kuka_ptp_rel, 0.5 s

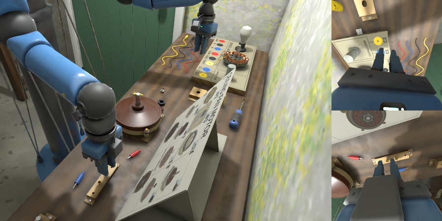R joints 17 -3 91 0 -88 -13, 399 -313 860, 0 0 -100, -7 -100 0, 21. L joints 14 6 96 0 -102 56, 459 312 942, 0 0 -100, -94 33 0, 20. Torso joints 832. Base. Camera 654 -619 1395, -25 72 -65, 92 39 8

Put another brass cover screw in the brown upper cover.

R: PTP_REL {A1 0.10, A2 0.76, A3 -4.55, A4 -0.10, A5 3.76, A6 -0.42}
